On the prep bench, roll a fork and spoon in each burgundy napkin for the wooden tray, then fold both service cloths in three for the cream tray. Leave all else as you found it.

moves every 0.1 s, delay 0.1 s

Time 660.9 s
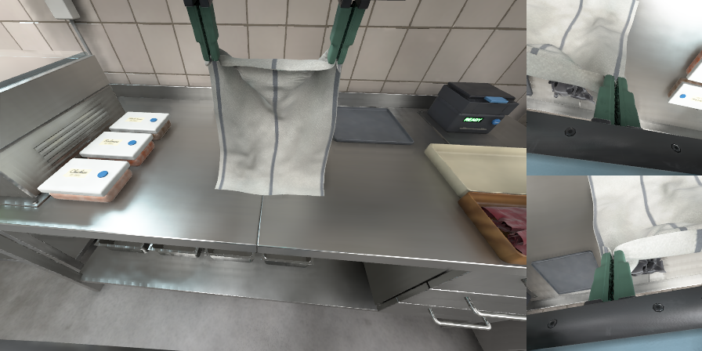C546 R533527342501597524400500507003e586497279 L480527346502597524400500506003e421497287 E503546

R501529524504500500500 L502530524505500499500
R501526521505500500500 L501525521505500499500
R500515512 L500515512
R500504503
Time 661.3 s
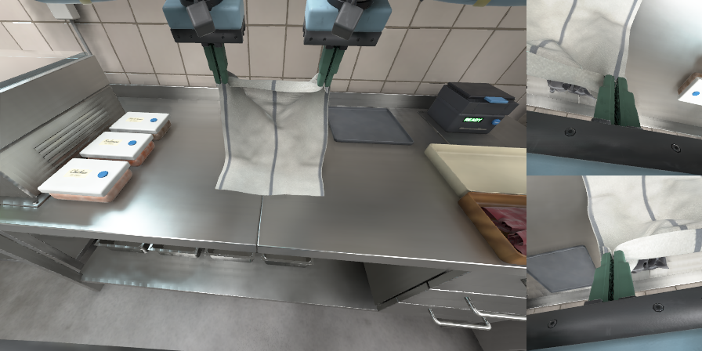C546 R533539352502595530400500507003e586504283 L481539356502595530400500506003e421504291 E503546

hold
hold
hold
hold
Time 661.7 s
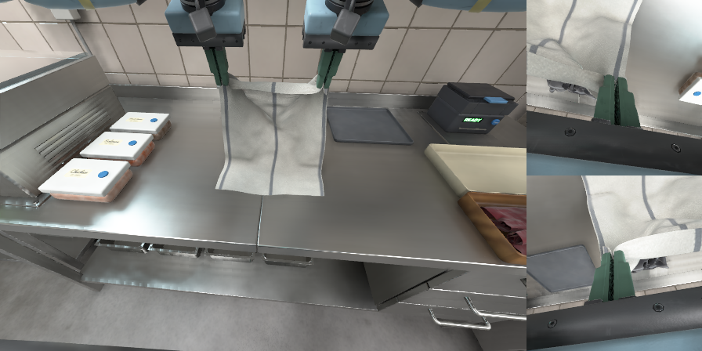C546 R533539352502595531400500506003e586504284 L481539356502595531400500506003e421504292 E503546

hold
hold
hold
hold
